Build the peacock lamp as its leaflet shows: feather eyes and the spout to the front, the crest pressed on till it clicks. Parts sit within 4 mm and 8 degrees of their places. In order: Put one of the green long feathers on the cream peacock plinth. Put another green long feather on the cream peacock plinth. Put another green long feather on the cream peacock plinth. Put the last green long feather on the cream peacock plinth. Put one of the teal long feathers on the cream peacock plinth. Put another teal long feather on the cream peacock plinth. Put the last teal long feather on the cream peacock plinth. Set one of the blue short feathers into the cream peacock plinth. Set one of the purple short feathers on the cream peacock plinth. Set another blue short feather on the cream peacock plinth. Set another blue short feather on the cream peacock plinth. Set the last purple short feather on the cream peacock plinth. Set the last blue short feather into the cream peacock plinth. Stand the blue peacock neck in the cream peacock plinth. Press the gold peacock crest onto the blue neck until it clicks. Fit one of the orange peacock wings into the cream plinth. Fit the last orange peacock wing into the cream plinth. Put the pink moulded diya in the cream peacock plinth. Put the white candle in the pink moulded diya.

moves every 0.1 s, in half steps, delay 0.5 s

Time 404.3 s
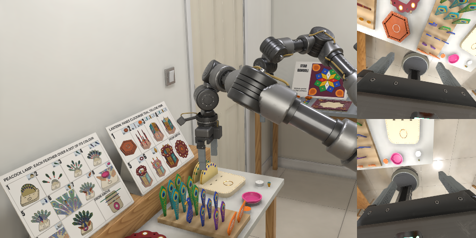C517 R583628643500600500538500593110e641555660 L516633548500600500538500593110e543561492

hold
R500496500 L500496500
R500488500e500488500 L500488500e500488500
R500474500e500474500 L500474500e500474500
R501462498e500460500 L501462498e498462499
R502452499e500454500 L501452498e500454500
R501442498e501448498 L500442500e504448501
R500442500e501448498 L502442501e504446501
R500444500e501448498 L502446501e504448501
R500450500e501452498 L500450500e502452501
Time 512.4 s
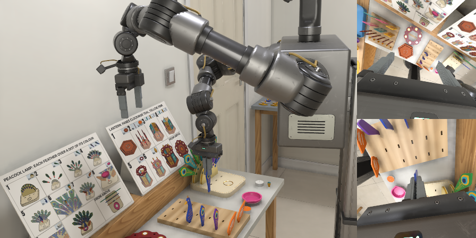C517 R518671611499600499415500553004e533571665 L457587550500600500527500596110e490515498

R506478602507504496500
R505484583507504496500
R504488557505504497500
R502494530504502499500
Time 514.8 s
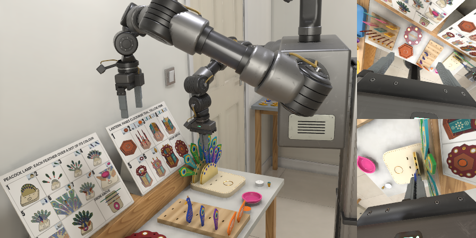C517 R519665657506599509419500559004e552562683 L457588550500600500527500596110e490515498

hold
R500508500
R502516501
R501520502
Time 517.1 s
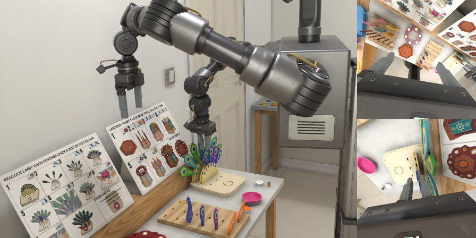C517 R519663651505600507419500558020e550561682 L457587550500600500527500596110e490515498

R506528381492498506500
R506530381492496506500
R506528381490496505500e451538427
R508528381490496505500
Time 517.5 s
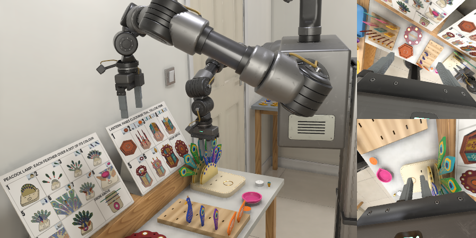C517 R519665629502600502417501556020e539565673 L457588550500600500527500596110e490515498

R507528383490496505500
R507528383490496507500
R505524383490496507500
R504522387487496509500e476538418
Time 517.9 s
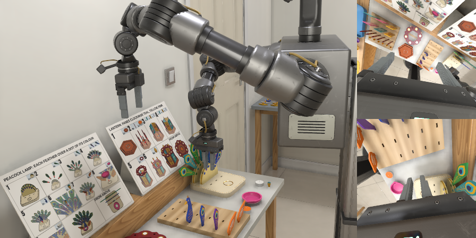C517 R520670605498600497416500555020e529574659 L457587550500600500527500596110e490515498

R505522391487496509500e482538426
R504518416490496507500
R502512438
R501506469497498503500
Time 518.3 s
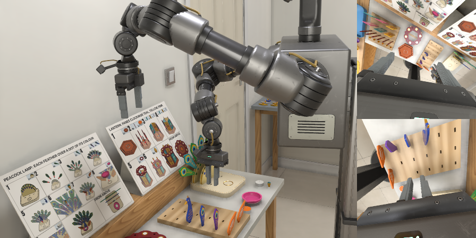C517 R522676580494599489415501552020e522582643 L457587550500600500527500596110e490515498

R501502488498500501500
hold
hold
hold
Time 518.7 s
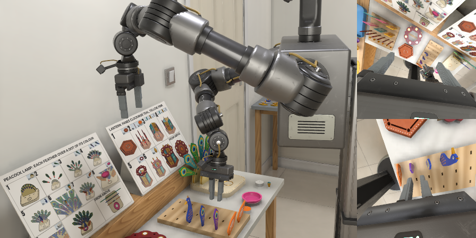C517 R522680563490598483414500550020e519589631 L457588550500600500527500596110e490515498

hold
hold
hold
hold
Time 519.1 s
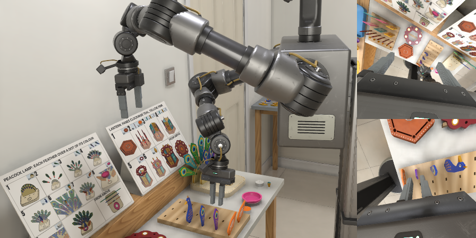C517 R522680561489598481414500550020e519589630 L457587550500600500527500596110e490515498

R497520497
R496540493
R495548490
R496538493
R497522495
hold
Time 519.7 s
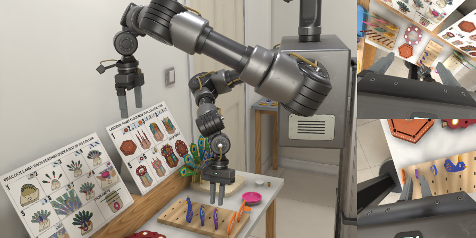C517 R522682560490598481413500550020e519590630 L457587550500600500527500596110e490515498

hold
R500500500500500500480
hold
hold
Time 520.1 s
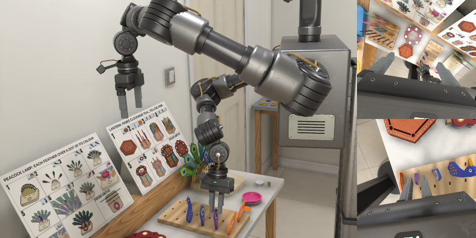C517 R521689559490598481413500550020e521596629 L457588550500600500527500596110e490515498

hold
hold
hold
hold
hold
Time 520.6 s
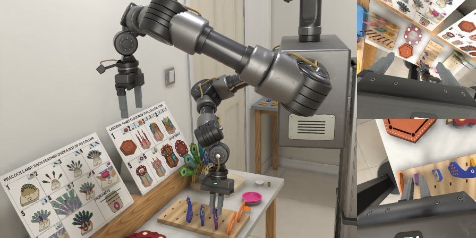C517 R521689559490598481413500550004e521596629 L457587550500600500527500596110e490515498

R500476500
R501452504502500499500
R498438529508500494500e480440505
R498444558515502490500e481432513
R494456592521504485500e490434528
R491468614523506484500e500444544
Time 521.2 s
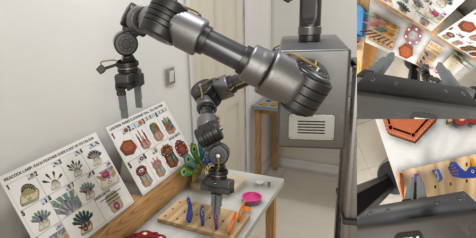C517 R521686559489598481414500550004e521596629 L457588550500600500527500596110e490515498

R488478626523506484500e508452559
R489482630521506485500e515460563
R488486626518504489500e521466569
R489486624513504491500e527466571
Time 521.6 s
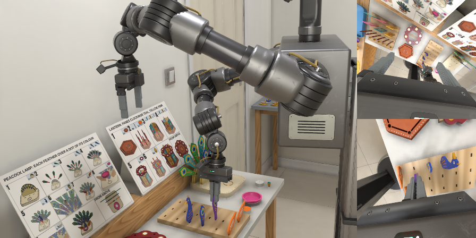C517 R521677568495599490414501551004e518584631 L457587550500600500527500596110e490515498

R489488624512502493500
R488488626513502491500
R486486625515502492500
R486484625515504490500
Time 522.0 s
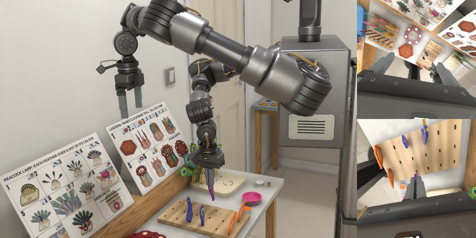C517 R518673593504600503416502555004e520576644 L457588550500600500527500596110e490515498

R487484621517504491500
R488486611518504489500e513474520
R490488591517502491500
R492492564512502493500
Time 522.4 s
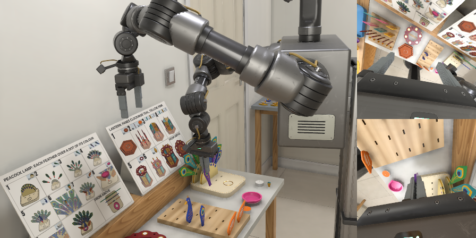C517 R516671617509599512417501556004e527570657 L457587550500600500527500596110e490515498

R496496536
R500498515504502499500
R501498502
hold
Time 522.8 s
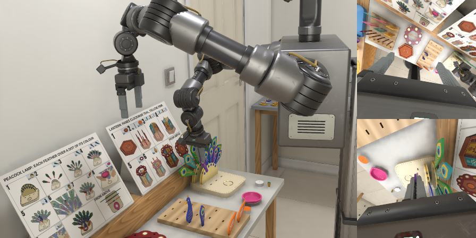C517 R514668639517596522419501558004e530565662 L457587550500600500527500596110e490515498

hold
hold
hold
hold
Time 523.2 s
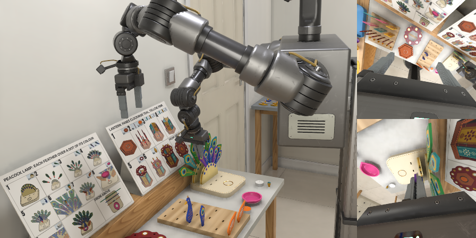C517 R513667644518595525419500559004e530565663 L457588550500600500527500596110e490515498

R491506510
R484512518
R488516519500498500500
R498516514
R503514509
R505512506
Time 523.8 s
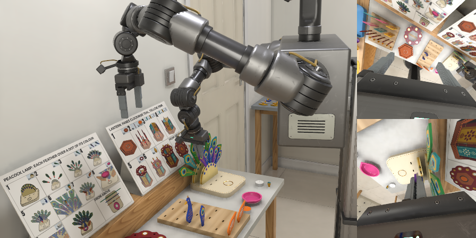C517 R513668644518595525419500559004e530565663 L457587550500600500527500596110e490515498

R503508503
hold
R500500500
hold
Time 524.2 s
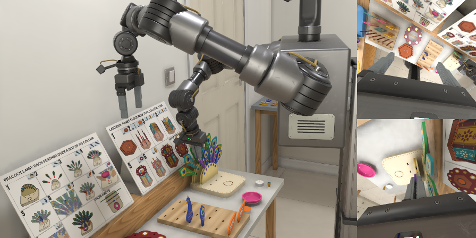C517 R511671647518595525419500558004e531567663 L457588550500600500527500596110e490515498

hold
R503506503
R505514506
R506518508
R504516507500500500516
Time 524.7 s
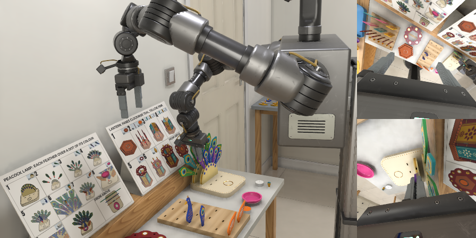C517 R512672648518595525419500558004e531568663 L457588550500600500527500596110e490515498

R503510505
hold
hold
hold
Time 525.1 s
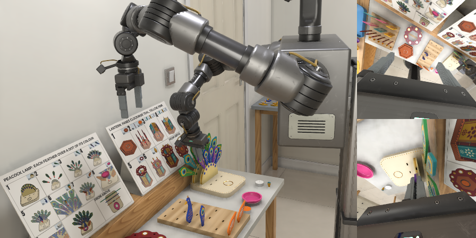C517 R512674649518595525419500558004e532569664 L457587550500600500527500596110e490515498

hold
R495470488498500501500
R490446470
R488450434490500505500
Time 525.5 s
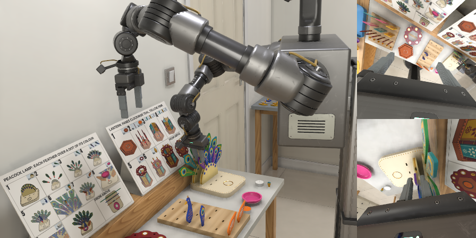C517 R513675649518595525419500558020e532570664 L457587550500600500527500596110e490515498

R493478398483498509500e486488483
R498502379478496512500e487508481
R499514375477496514500e484518477
R500524373475496515500
R500528373472496517500
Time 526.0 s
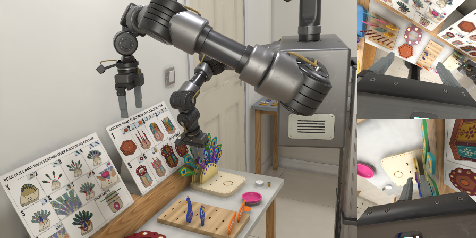C517 R511668643517596523419500558020e531565664 L457587550500600500527500596110e490515498

R500528373472494517500
R502528373472496517500
R502528373472496519500e493552473
R500528373472496519500e494554471
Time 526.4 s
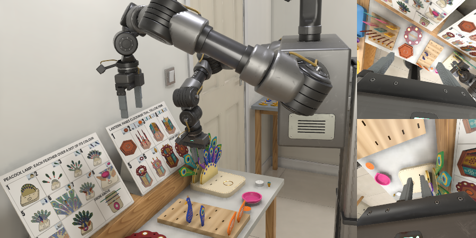C517 R511669623509599511417501556020e528568659 L457588550500600500527500596110e490515498

R501524377472494519500e496554470
R498520385474496517500
R500516408479496515500
R499514433484498512500
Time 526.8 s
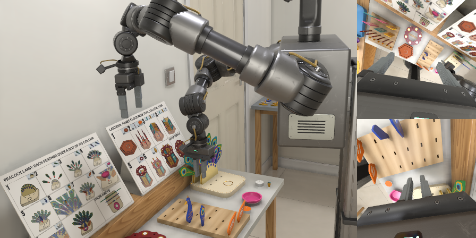C517 R511675598497600493416502554020e527578654 L457587550500600500527500596110e490515498

R500508465
hold
hold
hold
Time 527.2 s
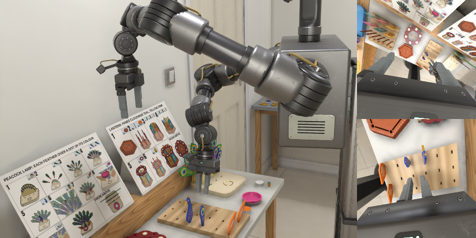C517 R511679575486596475414501551020e526588648 L457587550500600500527500596110e490515498

hold
R500500500
hold
hold
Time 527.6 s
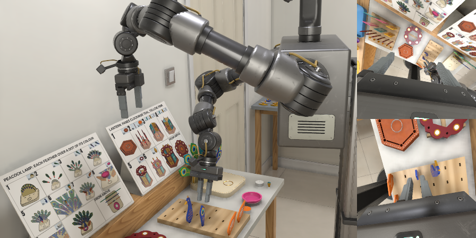C517 R511680568483594470413500550020e526591647 L457587550500600500527500596110e490515498

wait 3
R497520495
R495538490
R493546488
R493536490
R496522493
hold
hold
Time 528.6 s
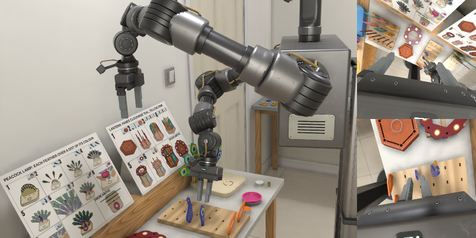C517 R510683568483594470413500550020e527594646 L457587550500600500527500596110e490515498

R500498500499500502480
hold
hold
R502500501
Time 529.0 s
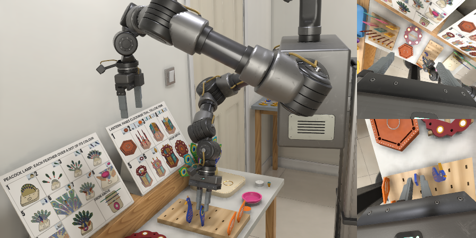C517 R509689566483594470413500550020e527598644 L457588550500600500527500596110e490515498

hold
hold
hold
hold
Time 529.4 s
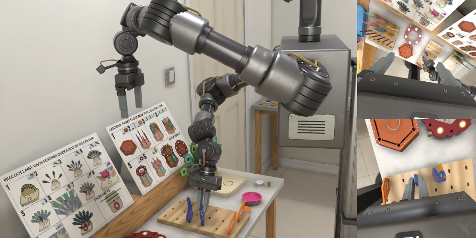C517 R509689566482594470413500550004e528598644 L457587550500600500527500596110e490515498

R500476500e489476501
R501452504501500498500
R499436525510500493500
R500440550519502485500
R497452580529504479500
R496466605534504477500
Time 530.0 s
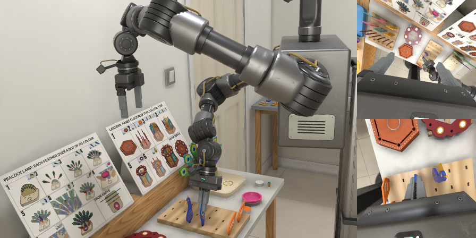C517 R509688566482594470413500550004e527597644 L457588550500600500527500596110e490515498

R496480620536504475500e485438500
R497490624537506473500e490452499
R498500627539506474500e490462493
R497506624538506476500
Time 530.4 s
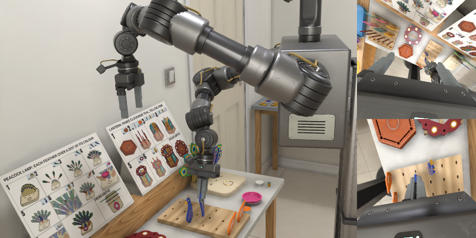C517 R509677574489597479414501551004e523584645 L457587550500600500527500596110e490515498

R497510622538504478500
R495510622538504478500e487482473
R494510619538504478500e481486459
R491506610535504479500e485496460
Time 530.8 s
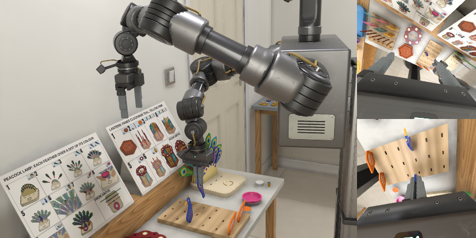C517 R509674601507600506416503555004e521575645 L457588550500600500527500596110e490515498

R493504588528502483500e490512470
R493502565520502489500e492512477
R496502534512500495500
R497500516
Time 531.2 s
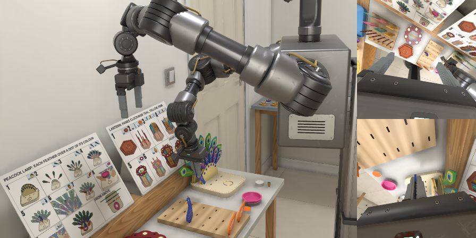C517 R508676621521594527418502557004e519572641 L457587550500600500527500596110e490515498

hold
hold
R501500498
hold
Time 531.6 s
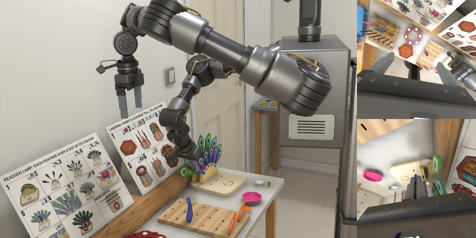C517 R507677635529587540419500559004e517573636 L457587550500600500527500596110e490515498

hold
hold
R501500498
hold
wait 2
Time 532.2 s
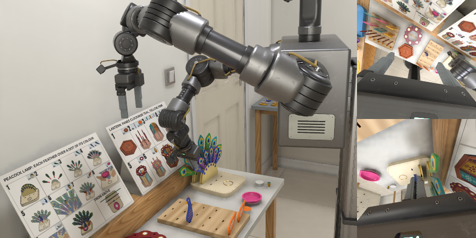C517 R507677635529587540419500558004e517573636 L457587550500600500527500596110e490515498

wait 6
R494504513
R489508524502502499500
R493512525
R501512517
R505510512
R505508510
hold
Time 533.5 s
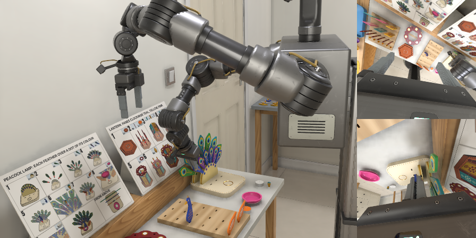C517 R506677637529587540419500559004e517574636 L457587550500600500527500596110e490515498

R503502503
hold
hold
hold
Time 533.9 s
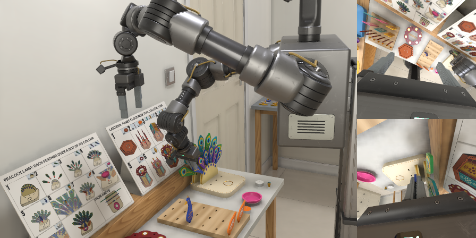C517 R506679640530586541419500559004e518576637 L457587550500600500527500596110e490515498

hold
hold
R500498500
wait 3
R505504506
R507510510
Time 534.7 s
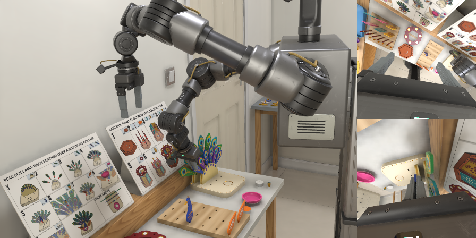C517 R506680640530586541419500559004e518576637 L457587550500600500527500596110e490515498

R511512514
R509512511500500500516
R506508508
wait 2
R501498498
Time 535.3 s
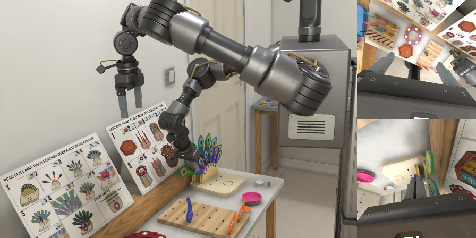C517 R507681642530586541419500559004e519577639 L457587550500600500527500596110e490515498

hold
hold
hold
R492474485
